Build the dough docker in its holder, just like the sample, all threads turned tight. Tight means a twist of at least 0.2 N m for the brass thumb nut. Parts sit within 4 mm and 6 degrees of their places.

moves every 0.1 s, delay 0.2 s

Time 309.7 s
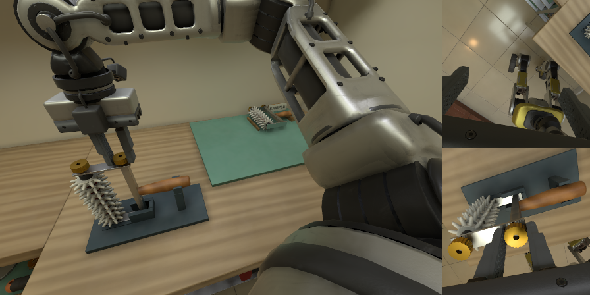C536 R455555310500600500599500512026e525498330 L405494239500600500569500572110e419473176 E454537

R500500500500550500500
R500500500500540500500
R500500500500524500500
hold
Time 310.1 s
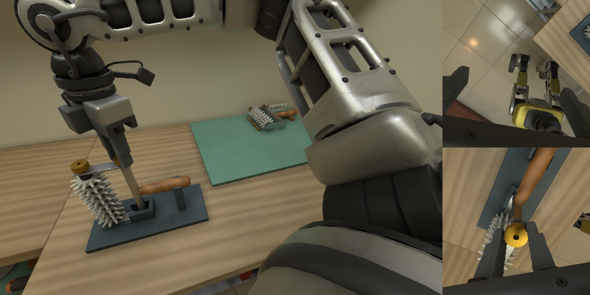C536 R455555310499600500579500439026e525494327 L405494239500600500569500572110e419473176 E454537

hold
hold
R500500500500500500510
R500500500500500500509
hold
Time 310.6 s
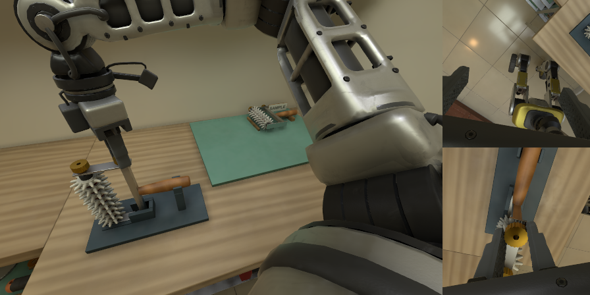C536 R455555310499600500570500429026e525492327 L405494239500600500569500572110e419473176 E454537

hold
R500500500500491500500
R500500500500477500500
R500500500500462500500
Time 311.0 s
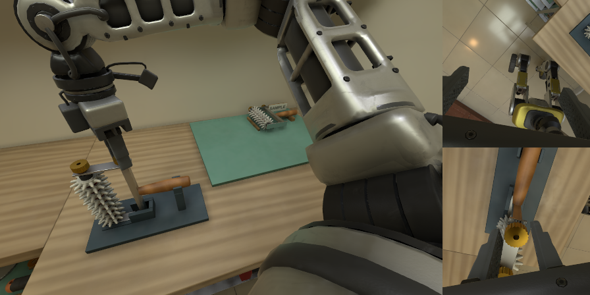C536 R455555310499600500570500429035e525492327 L405494239500600500569500572110e419473176 E454537

R500501500500450500500
R500500500500444500500e498509505
R500500501500442500500
R500500500500441500500
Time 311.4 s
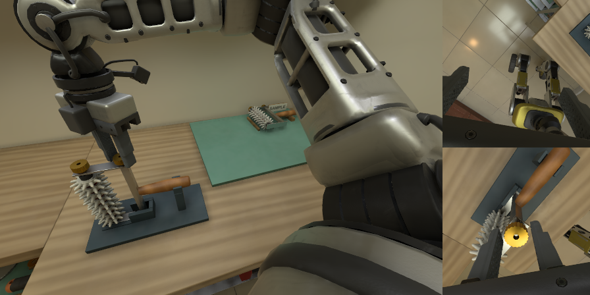C536 R455555310500600499596500472035e525496329 L405494239500600500569500572110e419473176 E454537

R500500500500441500500
R500500500500441500500
R500500500500442501500e499508503
R500500500500442501500
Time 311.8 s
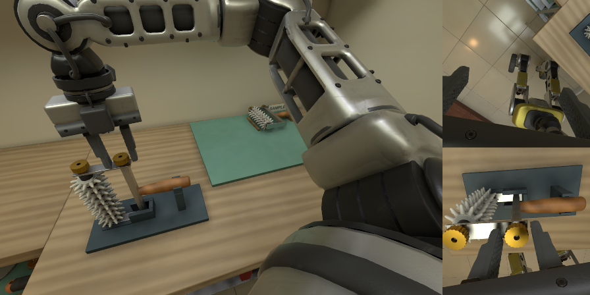C536 R455555310500600499584500554035e524501331 L405494239500600500569500572110e419473176 E454537

R500500500500441500500
R500501500500441500500
R500500500500442500500
R500500500500442500500e499506502
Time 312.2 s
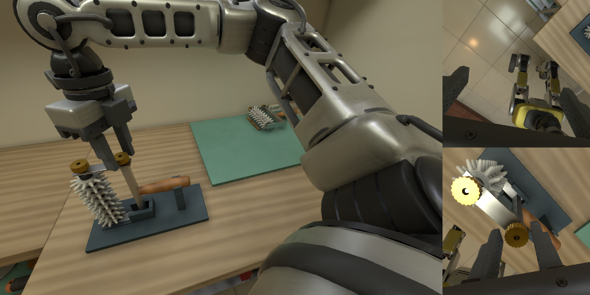C536 R455555310500600500514500599035e523505333 L405494239500600500569500572110e419473176 E454537

R500500500500441500500
R500500500500441500500
R500500500500442500500
R500500500500442500500
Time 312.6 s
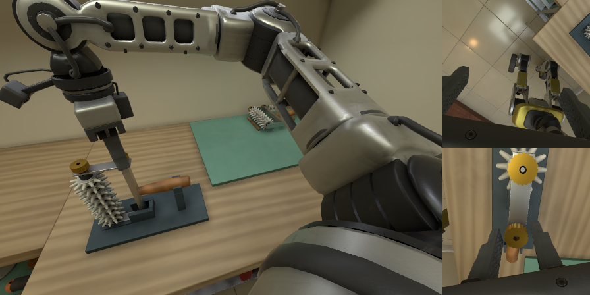C536 R455555310500600500434500575035e523508334 L405494239500600500569500572110e419473176 E454537

R500500500500441500500e499506502
R500501500500441500500
R500501500500442500500
R500500500500442500500
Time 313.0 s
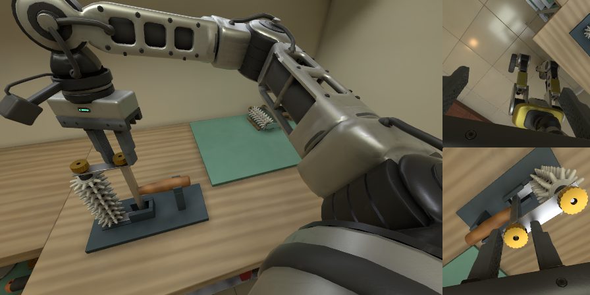C536 R455555310500600500400500500035e522512335 L405494239500600500569500572110e419473176 E454537

R500500500500441500500e499506501
R500500500500446500500
R500500500500454500500
R500500500500468500500
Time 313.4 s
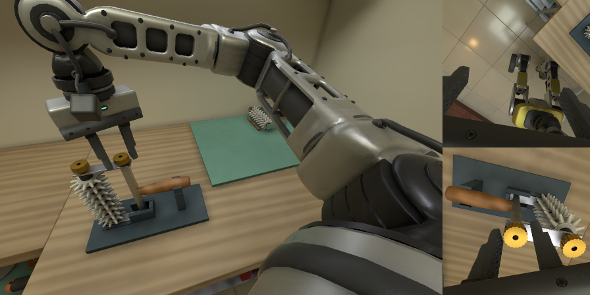C536 R455555310500600500435500424035e521515335 L405494239500600500569500572110e419473176 E454537

R500500500500485500500
R500500500500496500500
hold
hold
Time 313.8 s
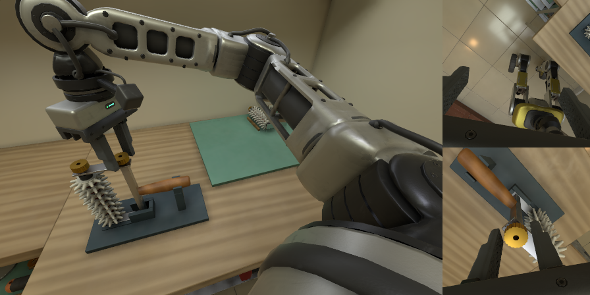C536 R455555310499600500477500403035e521517336 L405494239500600500569500572110e419473176 E454537

R500500500500500500487
hold
hold
hold
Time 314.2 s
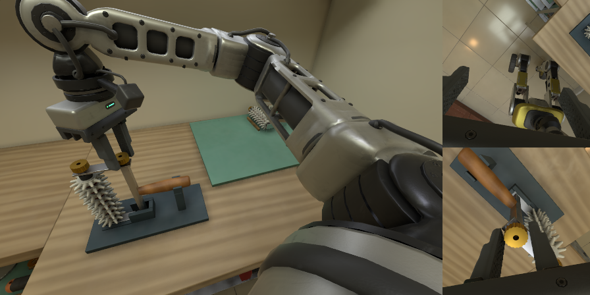C536 R455555310500600500478500403026e521517336 L405494239500600500569500572110e419473176 E454537

R500500500500509500500
R500500500500524500495
R500500500500538500500e502493499
R500500500500550500500
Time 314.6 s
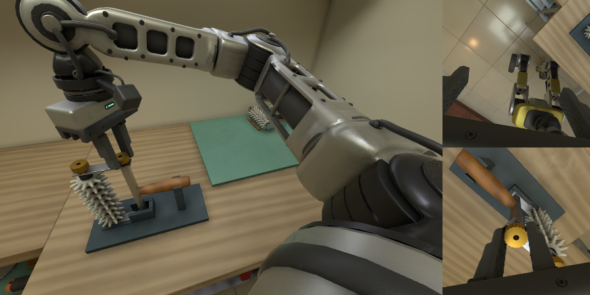C536 R455555310500600500469500405026e521517336 L405494239500600500569500572110e419473176 E454537

R500500500500556500500
R500500500500558500500
R500500500500559500500e502491498
R500500500500559500500
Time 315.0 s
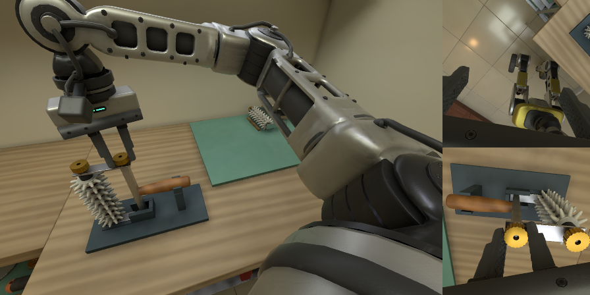C536 R455555310500600500413500450026e521514335 L405494239500600500569500572110e419473176 E454537

R500500500500558500500
R500500500500558500500
R499500500500559500500e501490497
R499500499500559500500
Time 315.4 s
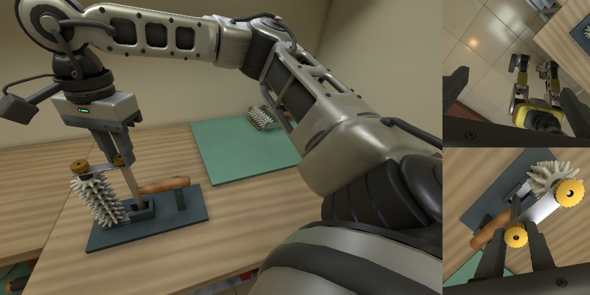C536 R455555310500600500406500533026e522511335 L405494239500600500569500572110e419473176 E454537

R499500499500558500500
R499500500500558500500
R499500500500559500500e503490497
R499500500500559500500
